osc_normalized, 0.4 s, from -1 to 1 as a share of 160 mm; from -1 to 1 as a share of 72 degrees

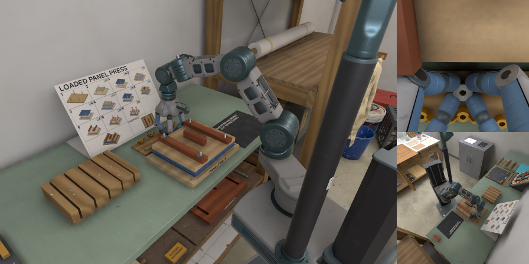R 610 151 32, 0 -1 -100, 47 88 -1, 17, tips 0 -18 156, 18 0 156, 0 18 156, -18 0 156. Base. Camera -270 623 666, 69 -49 -54, -56 -82 2

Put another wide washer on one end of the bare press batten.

[-0.095, -0.021, 0.404, 0.000, 0.000, 0.000, 0.97, 0.000, 0.000, 0.000, 0.000, 0.000, 0.000, 0.000, 0.000, 0.000, 0.000, 0.000, 0.000, 0.000, 0.000, 0.000]
